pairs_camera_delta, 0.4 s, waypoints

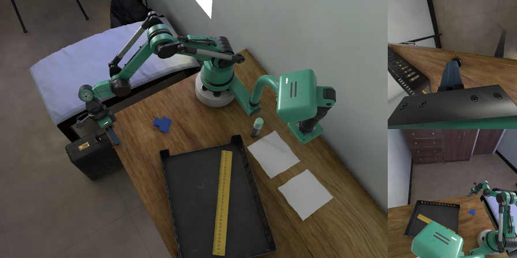R -249 35 1000, 34 77 54, -48 -35 80, 0. Camera 938, 0 -43 -91

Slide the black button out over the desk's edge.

position x=-6 y=+5 z=+0 rotation rx=+0.1 ry=-0.1 rz=+0.0
